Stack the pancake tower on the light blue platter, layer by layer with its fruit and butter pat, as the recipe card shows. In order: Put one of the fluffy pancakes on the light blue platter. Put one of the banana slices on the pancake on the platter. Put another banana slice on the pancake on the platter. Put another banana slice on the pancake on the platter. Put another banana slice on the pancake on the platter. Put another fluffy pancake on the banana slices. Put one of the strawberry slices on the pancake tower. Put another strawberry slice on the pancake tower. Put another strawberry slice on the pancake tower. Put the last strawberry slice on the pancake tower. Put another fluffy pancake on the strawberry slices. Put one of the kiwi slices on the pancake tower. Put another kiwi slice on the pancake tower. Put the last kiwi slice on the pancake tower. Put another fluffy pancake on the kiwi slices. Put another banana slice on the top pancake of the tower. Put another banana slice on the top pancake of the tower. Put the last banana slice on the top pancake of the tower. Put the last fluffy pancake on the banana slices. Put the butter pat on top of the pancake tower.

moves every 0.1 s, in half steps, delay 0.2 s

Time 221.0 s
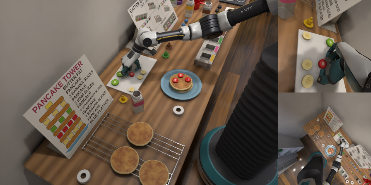C551 R482719462501600500416500445025t516519606i516575608m506543574r490541566l479539559e580654470

hold
R503512499501500503500t501504500i501495499
R503526499
R505524498i501495500
R504508497t500502500i500495500
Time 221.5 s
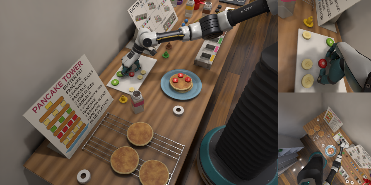C551 R482722462500600500416500445021t517521606i517571607m506543574r490541566l479539559e579654469

Ri500495500
Rt500503500i500495500
Rt500504500i500495500
Rt501504500
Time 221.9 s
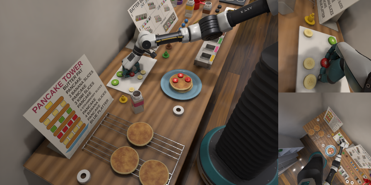C551 R482723462499600500416500445016t517524606i517566608m506543574r490541566l479539559e579654468

Rt501505500i501495500
R507492499t500501500i500499500
R512472497500502500500i500499499m500500499r500500499
R524450492500504500500t500501499i500498499l500500499
R544442483500508500500m500500498
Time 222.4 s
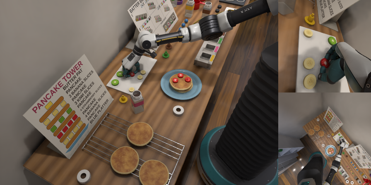C551 R483723462499600500416500445014t517525607i517565608m506543574r490541566l479539559e580655470

R563454475500512500500
R578466466500514500500
R592470460498516499500
R605474453498518499500r500500499
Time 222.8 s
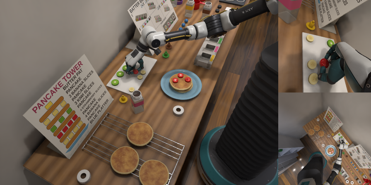C551 R491714459499600501413500450014t517525607i517565608m506543573r491541565l478539558e593661483

R610476451498520499500
R613478450500522500500
R613482450500522500500
R615486449498522499500
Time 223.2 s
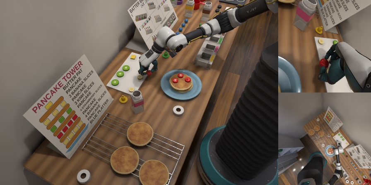C551 R510710450499600500408499461014t517526607i517565608m506543572r491541564l478539558e608663494

R614490448499522497500
R613496450499520497500
R607508452501520498500
R599522456501518498500
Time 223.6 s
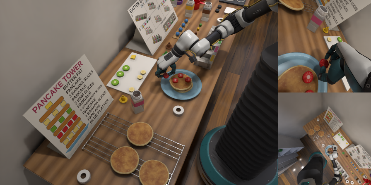C551 R532707441499600500403499475014t517526607i517565608m506543572r491541564l478539558e623671493

R566536469501514498500
R533544482
R507532495
hold
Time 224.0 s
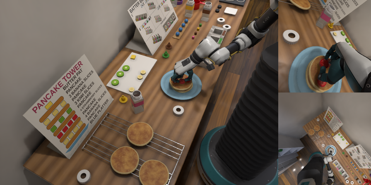C551 R548712435499600500401499486013t517526607i517565608m506543572r491541564l478539558e640680479

R499502497
hold
hold
Ri500499499
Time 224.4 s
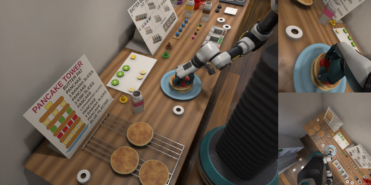C551 R548715435500600500401500486013t517526607i517565608m506543572r491541564l478539558e641680478

Rt500498500i500503500m500500501r499500501
Rt499496500i499507500m500500502r499500502l501500501
Rt499495500i499508500r500500502
hold
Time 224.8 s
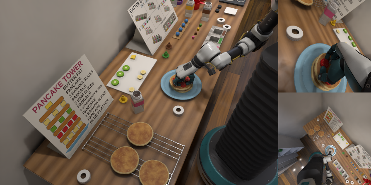C551 R548715435500600500401500486016t517524607i517567608m506543573r490541565l478539558e641680478

hold
hold
hold
R501484498
R501462498
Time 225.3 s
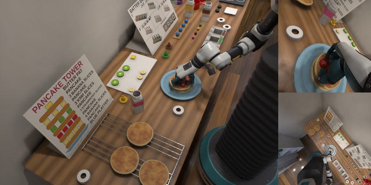C551 R548715435500600500401500486023t516520607i516574608m506543574r490541566l479539559e641680478

R501442498
R499432497
R499444497
R499468497
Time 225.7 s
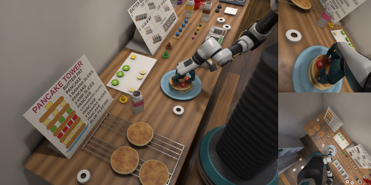C551 R548707435499600500401499486023t516520607i516574608m506543574r490541566l479539559e638679480

R501490498
hold
hold
hold
hold
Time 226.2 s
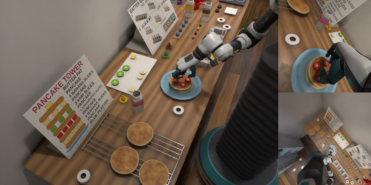C551 R548703435500600500401500486023t516520607i516574608m506543574r490541566l479539559e636679482

R497500496
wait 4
Rt500499502i500502503m500500502
Rt501493511i501511512m499502517
Rt503481516i503522516m498522540
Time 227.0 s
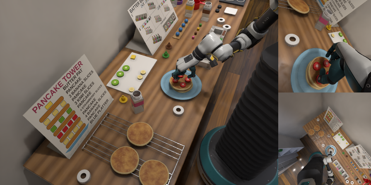C551 R548703435500600500401500486023t516520607i516574608m506543574r490541566l479539559e635679481

Rt499473514i507527512m499545545
Rt498476506i505516505m501554532
Rt498487500i504505501
Rt499495499i502503500m501523501
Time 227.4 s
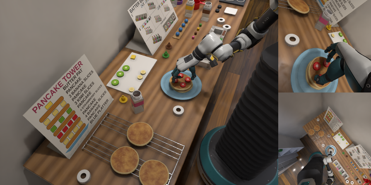C551 R548703435500600500401500486085t516493624i522603625m505584624r490541566l479539559e635679481

Rt499498499
hold
R498498495t499504501i500497500m500497499
R485490480498494504500t500516502i500488501m500488500
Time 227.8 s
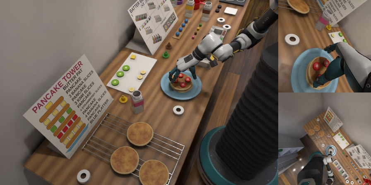C551 R548703435500600500401500486096t515488623i524604625m506606626r490541566l479539559e635679481

R467482458498486508500m500488500
R449482431498478514500i500493499m500487500
R435488413496472518500t500504500i500493499m500488500
R432496401495470520500i500491499m500488500
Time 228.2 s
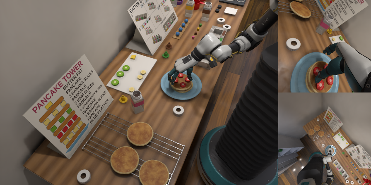C551 R543701428495600499403495478074t515503626i523592626m506593625r490541566l479539559e632682473

R433498395493468519500t500501498i500489500m500490500
R440500389492468521500t500507499i500495500m500495500
R447498388491466520500t500510500i500495500m500497500
R454500387489468519500t500501500i500498500
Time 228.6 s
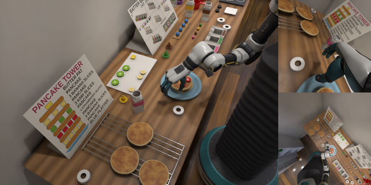C551 R530701409484598493410483459059t515506625i523581626m506580625r490541566l479539559e626684454

R457500386489468519500t501509500i500492500m500493499r500500498l500500499
R460502384487468518500t500500499i500499500m500499500r500499500l500500501
R463500383487468518500t501514498i500494499m500495499r500500499l500500499
R468500382485468517500t500501500i500503500m500503501r500500501l500500501
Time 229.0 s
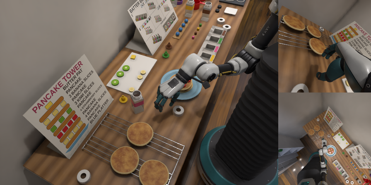C551 R521701386475595482424469443046t515515625i523575626m506575625r490540565l479539559e621683439

R472500382486468515500
R477502381484468515500
R484502381482468514500
R492504378482468514500
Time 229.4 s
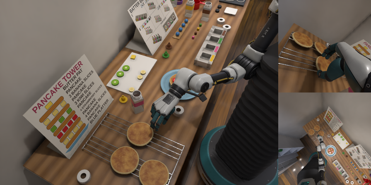C551 R515701364472590468440457432046t515516624i523578625m506578626r490540566l479539560e614679428

R499506382483468512500
R502518399484472510500
R504530427488480507500
R503528461492490503500
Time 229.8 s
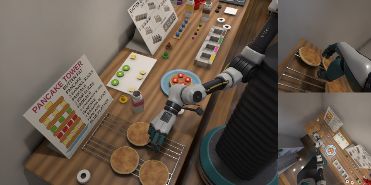C551 R514703341473584453459446427047t515516624i523578625m506578626r490540566l479539560e606672418

hold
hold
hold
hold
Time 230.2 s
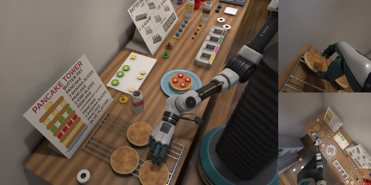C551 R514707336474582449463443427047t515516624i523578625m506578626r490540566l479539560e603669417

R503498499
hold
R502508496502498501500
R500524491
R499536488
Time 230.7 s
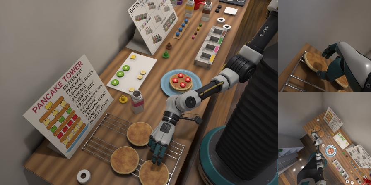C551 R514707336474582449463443427047t515516624i523578625m506578626r490540566l479539560e602669417

R497538488
R498530486
R494518484
R493508481
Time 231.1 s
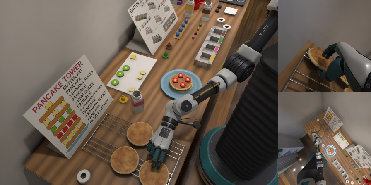C551 R513715333475582449463443426047t515516624i523578625m506578626r490540566l479539560e598666415

R492500479
R494496484
hold
hold
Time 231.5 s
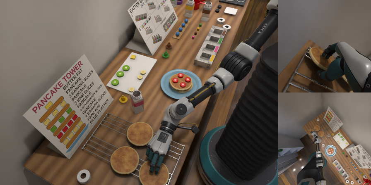C551 R511716330474582449463443426047t515516624i523578625m506578626r490540566l479539560e594662413

R504496500
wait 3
R504494500
R506494501
R506494501
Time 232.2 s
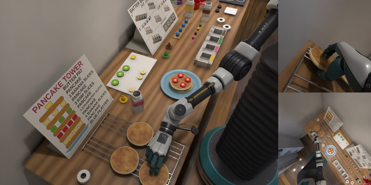C551 R511716330474582449463443426047t515516624i523578625m506578626r490540566l479539560e593660412

hold
hold
hold
R502496501t500505500i500495500m500494500
